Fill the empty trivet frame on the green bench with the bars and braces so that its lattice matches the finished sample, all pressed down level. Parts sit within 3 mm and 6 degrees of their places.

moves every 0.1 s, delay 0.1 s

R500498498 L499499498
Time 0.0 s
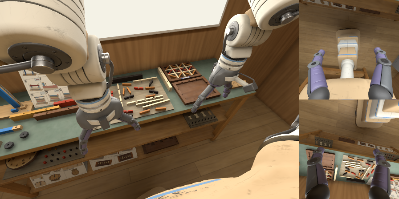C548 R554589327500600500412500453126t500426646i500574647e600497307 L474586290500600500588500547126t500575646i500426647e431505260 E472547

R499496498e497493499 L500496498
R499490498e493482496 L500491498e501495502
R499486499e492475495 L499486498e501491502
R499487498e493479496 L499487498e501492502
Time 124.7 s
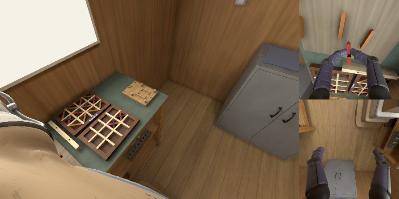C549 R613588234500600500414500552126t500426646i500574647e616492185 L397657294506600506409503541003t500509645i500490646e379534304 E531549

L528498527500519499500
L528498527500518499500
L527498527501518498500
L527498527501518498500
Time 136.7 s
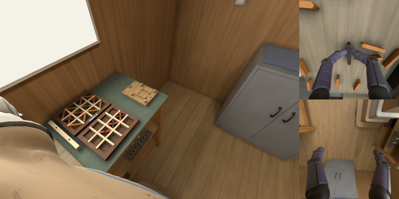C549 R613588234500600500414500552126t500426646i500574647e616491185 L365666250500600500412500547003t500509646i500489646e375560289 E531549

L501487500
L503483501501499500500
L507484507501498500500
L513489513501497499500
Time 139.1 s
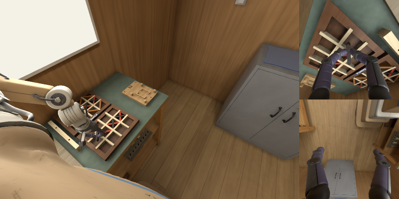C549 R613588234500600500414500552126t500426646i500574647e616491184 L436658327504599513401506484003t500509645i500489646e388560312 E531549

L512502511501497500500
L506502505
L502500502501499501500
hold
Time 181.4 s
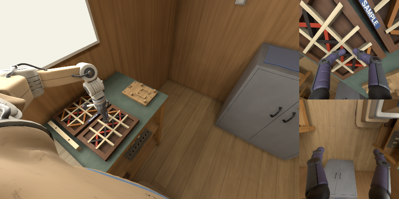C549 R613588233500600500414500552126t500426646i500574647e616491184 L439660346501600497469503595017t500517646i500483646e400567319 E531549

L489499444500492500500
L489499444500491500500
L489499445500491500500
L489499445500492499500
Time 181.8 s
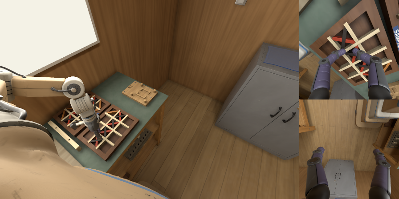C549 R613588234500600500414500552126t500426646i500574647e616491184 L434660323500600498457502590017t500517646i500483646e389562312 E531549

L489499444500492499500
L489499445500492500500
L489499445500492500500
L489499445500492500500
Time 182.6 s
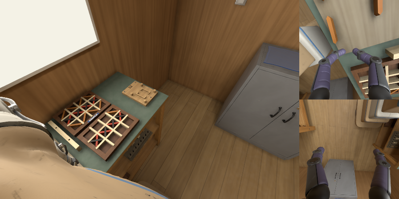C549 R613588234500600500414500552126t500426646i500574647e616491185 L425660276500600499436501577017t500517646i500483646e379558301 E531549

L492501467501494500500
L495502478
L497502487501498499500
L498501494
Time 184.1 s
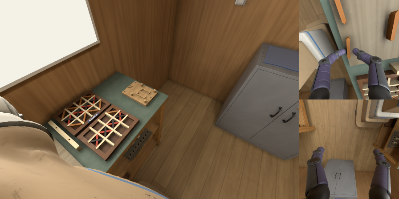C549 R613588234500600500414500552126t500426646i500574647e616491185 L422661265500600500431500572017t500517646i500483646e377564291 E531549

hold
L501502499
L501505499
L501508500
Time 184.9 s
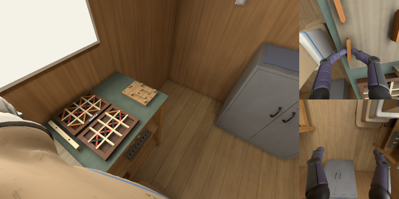C549 R613588234500600500414500552126t500426646i500574647e616491185 L423666265500600500431500572009t500512646i500487647e378566291 E531549

Lt500499500i500501500
Lt500489495i500517492
Lt500478487i500532480
L499496499t500471481i500541470
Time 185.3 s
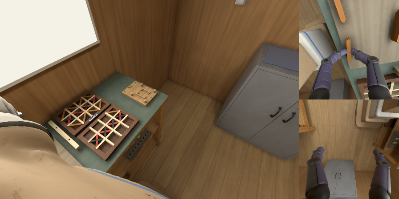C549 R613588234500600500414500552126t500426646i500574647e616491185 L423666265500600500431500572004t500510645i500489646e378566291 E531549

L500492499t500472482
L500487500
L501484502500499500500t500473483
L505485508500497500500i500541471
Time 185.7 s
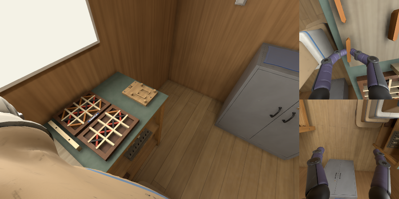C549 R613588234500600500414500552126t500426646i500574647e616491185 L423661266500600500431500572003t500509645i500489646e377564292 E531549

L510489515500495499500
L514493522500492499500
L516496527499490499500e513492529
L516497531499489500500e517499531
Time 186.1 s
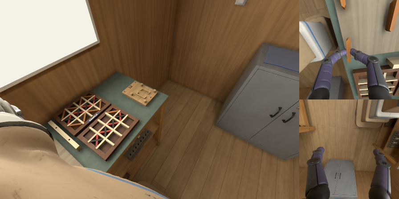C549 R613588234500600500414500552126t500426646i500574647e616491185 L429658275502600500423501564003t500509645i500489646e380560301 E531549

L515498535499488500500e521505527
L517498538499487501500e521512524
L519499541499486501500
L521499545499484501500
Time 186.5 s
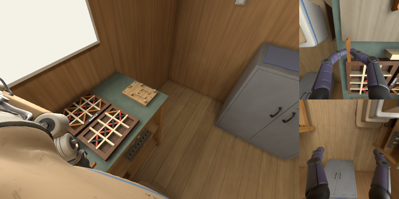C549 R613588234500600500414500552126t500426646i500574647e616492185 L437658291502600500413502549003t500509645i500489646e388563310 E531549

L523499545499484500500
L524499544500485500500
L524499544500485500500
L524499545500484499500
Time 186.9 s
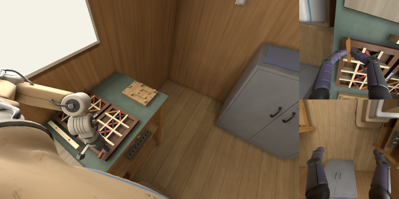C549 R613588234500600500414500552126t500426646i500574647e616492184 L447658311502600499404502527003t500509645i500489646e397567317 E531549

L524499544500485499500
L524499544500485499500
L523499544501485499500
L524499544501485499500e528501516
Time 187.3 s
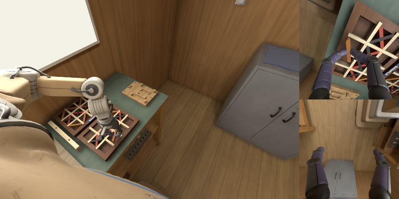C549 R613588234500600500414500552126t500426646i500574647e616492184 L457658331504600500400504504003t500509645i500489646e406570323 E531549

L523500541501486499500e529498517
L520501537501487500500
L516502530501489500500
L511502522501492499500
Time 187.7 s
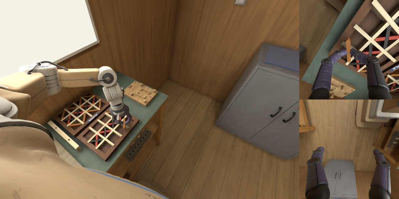C549 R613588233500600500414500552126t500426646i500574647e615491184 L466659347504600500401504485003t500509645i500489646e417570328 E531549

L507503514501495499500
L504502507
L501500502
L500499500
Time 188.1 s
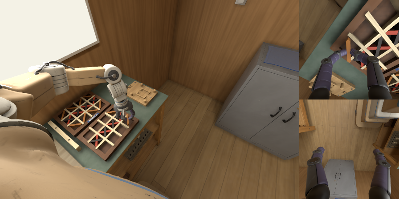C549 R613588233500600500414500552126t500426646i500574647e616491184 L468660351505600501402505480003t500509645i500489646e421570329 E531549

hold
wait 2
L500499499500499500500
hold
L499500499
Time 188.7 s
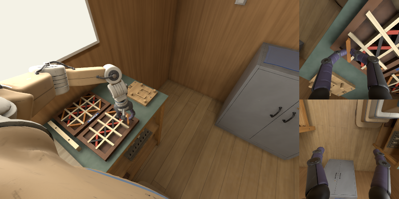C549 R613588233500600500414500552126t500426646i500574647e616491184 L469660352505600501402505480003t500509645i500489646e421571329 E531549

L499501499500500501500
L499502499
L500503500499500501500
L498503499
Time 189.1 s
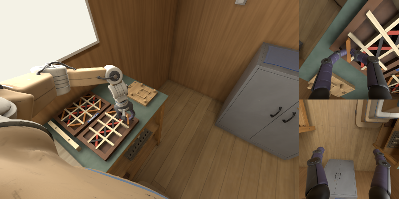C549 R613588233500600500414500552126t500426646i500574647e616491184 L468662352504600500402504480003t500509645i500489646e422571329 E531549

L497501498
L497501498
L498502499
L499504499
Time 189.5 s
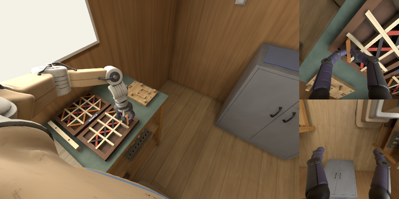C549 R613588233500600500414500552126t500426646i500574647e616491184 L468663352504600500402504480003t500509645i500489646e422572329 E531549

L500505499
L500505499
L500504499
L500504499
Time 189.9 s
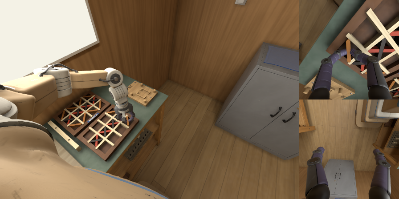C549 R613588233500600500414500552126t500426646i500574647e616491184 L468666352504600500402504480003t500509645i500489646e423573328 E531549

L500503499
L500502499
hold
Lt500474484i500541470
hold
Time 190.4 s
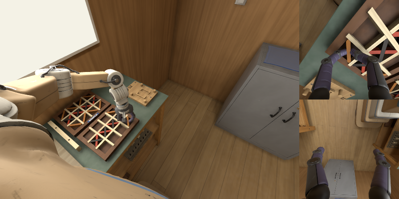C549 R613588233500600500414500552126t500426646i500574647e616491184 L468667352504600500402504480004t500510645i500489646e423573328 E531549

hold
Lt500481490i500531482
L500500499t500494497i500510496
L500499499t500501500i500499500
L500499499t500503500i500497500
L500499499
L500497499t500500499i500500499
L500495499t500501500i500498500
L499493499
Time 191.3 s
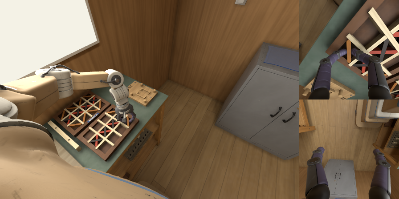C549 R613588233500600500414500552126t500426646i500574647e616491184 L468666351504600500402504480009t500513645i500487645e423573328 E531549

L498488498t500501500
L497484496500501500500t500501500
L492486491500503500500t500502501i500498501
L485490485500504500500t500503501
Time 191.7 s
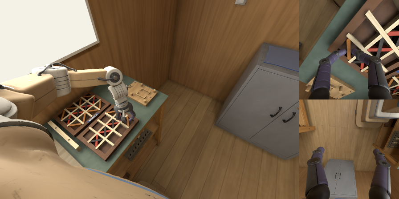C549 R613588233500600500414500552126t500426646i500574647e616491184 L467661350504600500402504481012t500514645i500485646e420571328 E531549

L476494476500507500500
L469497469500510500500
L463498463500512501500t500501500
L461498460499513501500
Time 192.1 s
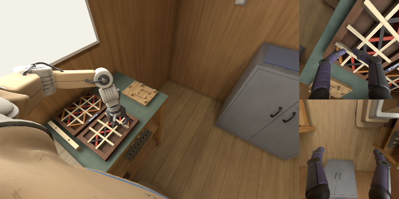C549 R613588233500600500414500552126t500426646i500574647e616491184 L456659340503600501400503493016t500517646i500484647e406568323 E531549

L460498459499513500500
L461499459500513500500
L460499459500513501500
L460499459499513501500
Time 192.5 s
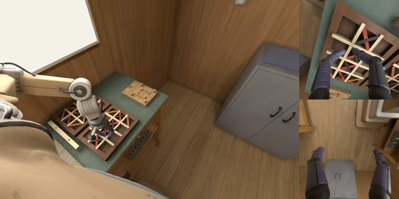C549 R613588233500600500414500552126t500426646i500574647e616491184 L440659322502600500401502512017t500517646i500484647e391560315 E531549

L460499459500513500500
L461499460500512500500
L461499460500513500500
L461499459500513500500
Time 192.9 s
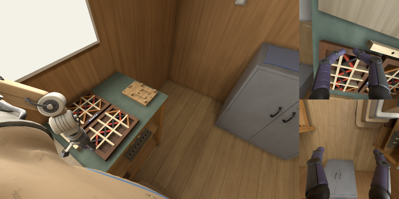C549 R613588234500600500414500552126t500426646i500574647e616491184 L423659305501600499405501531017t500517646i500484647e381548307 E531549

L461498459500513500500
L461498460500513500500
L464500464501512499500
L466501466501511500500
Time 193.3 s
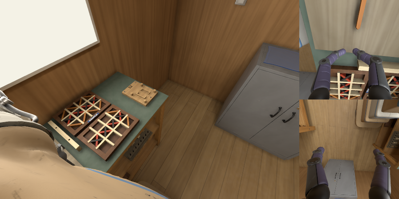C549 R613588234500600500414500552126t500426646i500574647e616491185 L406659287500600499412501548017t500517646i500484647e379540304 E531549

L472501473501509500500
L479501479501507500500
L487501486501505500500
L493501491
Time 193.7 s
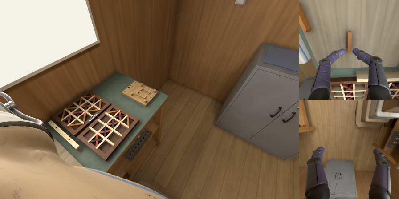C549 R613588234500600500414500552126t500426646i500574647e616491185 L395660277500600499419500559017t500517646i500484647e378542302 E531549

L497500496500501500500
hold
hold
hold
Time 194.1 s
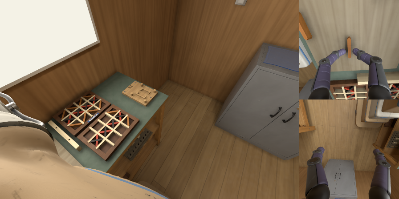C549 R613588234500600500414500552126t500426646i500574647e616491185 L394661276500600499420500560017t500517646i500484647e378543302 E531549

hold
L501502499
L501506500
L501509500
L500510499t500496500i500505500
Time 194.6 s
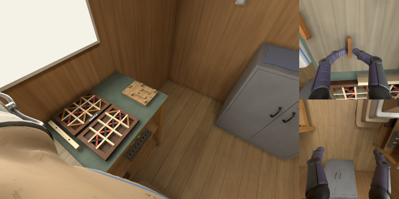C549 R613588234500600500414500552126t500426646i500574647e616491185 L394663276500600499420500560017t500517646i500484647e378545302 E531549

L500507499
L500504499t500496500i500505500
Lt500496500i500505500
Lt500496500i500505500
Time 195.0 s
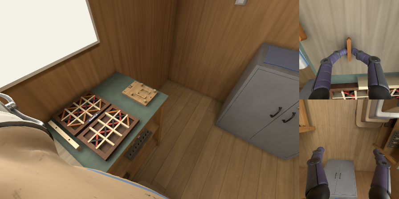C549 R613588234500600500414500552126t500426646i500574647e616491185 L394666276500600499420500560008t500513646i500488647e378548302 E531549

Lt500495498i500509496
Lt500484492i500525486
L500496499t500474484i500538473
L500492499t500472482i500540470
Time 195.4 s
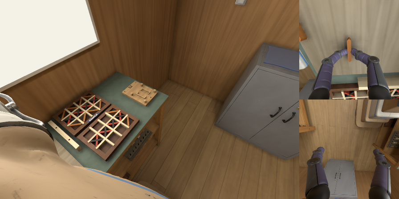C549 R613588234500600500414500552126t500426646i500574647e616491185 L394665276500600499420500560004t500511645i500491646e378547302 E531549

L500487500t500471482i500541470
L501484502t500472483
L505485508501497499500
L509488516501495499500
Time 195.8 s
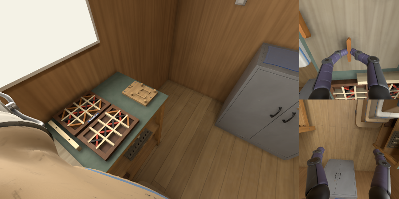C549 R613588234500600500414500552126t500426646i500574647e616491185 L395660278500600500419500559003t500510645i500491646e378541303 E531549

L514492527501492499500
L519495536501489499500
L522495542501486498500e500491499
L524493545501485498500
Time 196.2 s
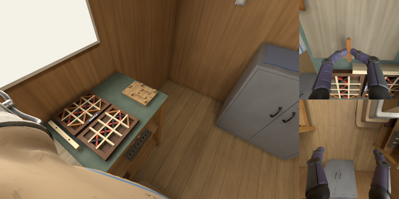C549 R613588234500600500414500552126t500426646i500574647e616491185 L403658292502600502411501546003t500510645i500491646e378536303 E531549

L524494547501485499500
L523496546501486499500
L523498545501486499500
L524499545501485499500
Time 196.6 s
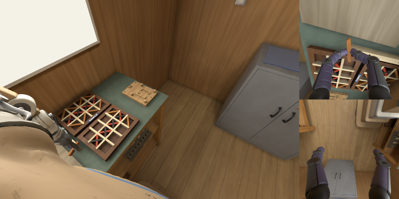C549 R613588234500600500414500552126t500426646i500574647e616492185 L413656313504600504403503526003t500510645i500491646e379539305 E531549

L525500547502485499500
L524502545502485499500
L525503545502485500500
L525503545502486500500
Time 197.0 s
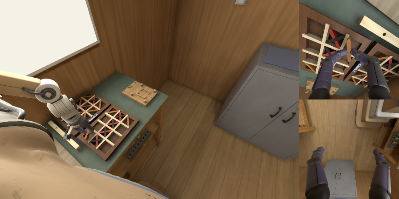C549 R613588234500600500414500552126t500426646i500574647e616492185 L424657334504600507400504503003t500510645i500491646e384550311 E531549

L523502542502487500500
L521502539502487500500
L517502531502490500500
L513502523501492500500
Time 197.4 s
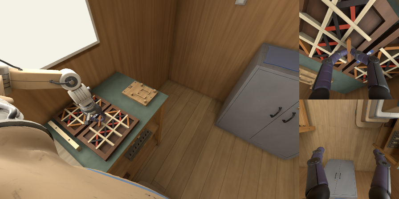C549 R613588233500600500414500552126t500426646i500574647e616492184 L432659351503599510401504485003t500510645i500491646e393560317 E531549

L508501514501495500500
L505501508501497500500
L502500503501499500500
hold
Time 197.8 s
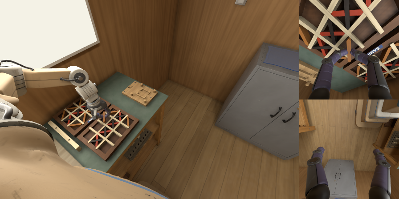C549 R613588233500600500414500552126t500426646i500574647e616492184 L435660355502599511402505480003t500510645i500491646e396563319 E531549

hold
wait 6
L500500499
L500502499500499500500
L501503499
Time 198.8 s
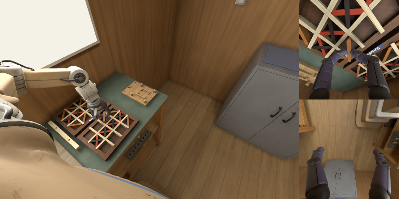C549 R613588233500600500414500552126t500426646i500574647e616492184 L435660356502599511402505480003t500510645i500491646e397563319 E531549

L501503499
L501502497
L500501496
L500500497498500500500
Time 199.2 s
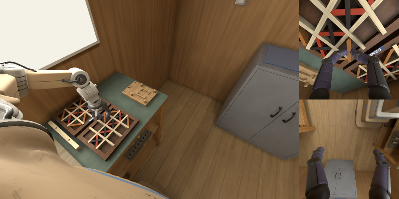C549 R613588233500600500414500552126t500426646i500574647e616492184 L435662355502599511402505479003t500510645i500491646e397564319 E531549

L500501499496500500500
L500503500495500499500
L499503500495500499500
L499503500496500499500
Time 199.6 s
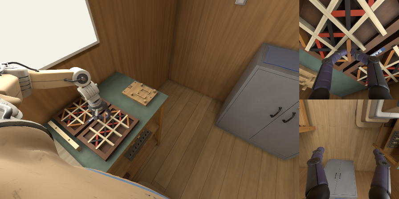C549 R613588233500600500414500552126t500426646i500574647e616492184 L435663355503600505402504479003t500510645i500491646e399565320 E531549

L500503500497500499500
L500504500
L500504500
L499503499500500500500
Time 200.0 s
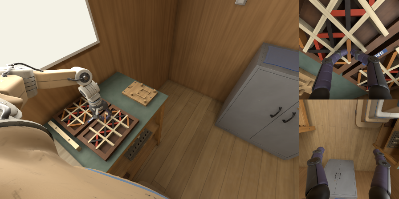C549 R613588233500600500414500552126t500426646i500574647e616492184 L435666355504600501402504479003t500510645i500491646e401567321 E531549

L499502499
L500501499
hold
hold
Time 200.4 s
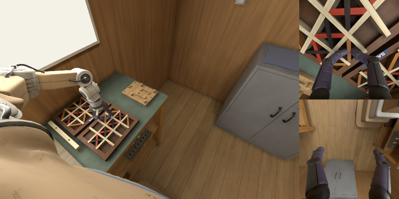C549 R613588234500600500414500552126t500426646i500574647e616492184 L435667356504600501402504479005t500511645i500490646e402567321 E531549

Lt500486493i500524488
Lt500501500i500501500
Lt500502500i500498500
Lt500503500i500496500
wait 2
Li500498500
Lt500501501i500498500
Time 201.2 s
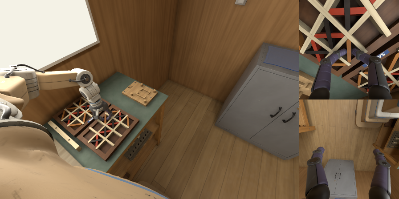C549 R613588233500600500414500552126t500426646i500574647e616492184 L435667356504600501402504479014t500515646i500485646e402568321 E531549

L500498499t500502501
hold
L500497499i500499500
hold
L500496499t500501500i500499500
L500494499i500499500
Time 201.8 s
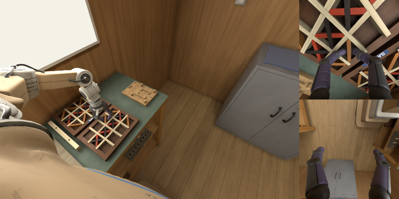C549 R613588233500600500414500552126t500426646i500574647e616492184 L435666356504600501402504479016t500516646i500484646e402567321 E531549

L500490498t500501500
L499486497
L498485492500502500500
L496488485500503500500
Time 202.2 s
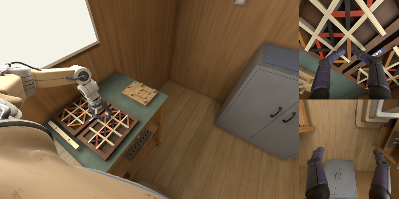C549 R613588233500600500414500552126t500426646i500574647e616492184 L434661354504600501402504480017t500517646i500483646e399564320 E531549

L493492474500505500500
L491496463499507501500
L489497454499509501500
L487498449500510500500
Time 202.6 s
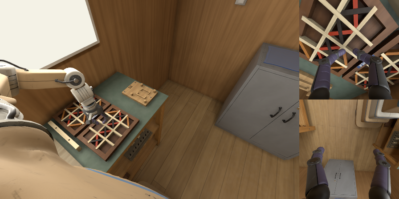C549 R613588233500600500414500552126t500426646i500574647e616492184 L431660340503600500401503490017t500517646i500483646e391559315 E531549

L487498447500510500500
L487498446500510500500
L487499447499510500500
L486499446499510500500
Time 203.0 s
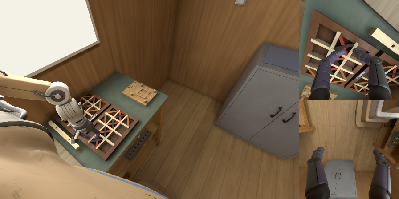C549 R613588234500600500414500552126t500426646i500574647e616492185 L425660317503600500400503505017t500517646i500483646e384552310 E531549

L486499447500510500500
L487499447500510500500
L487499446500510500500
L488499448500510500500
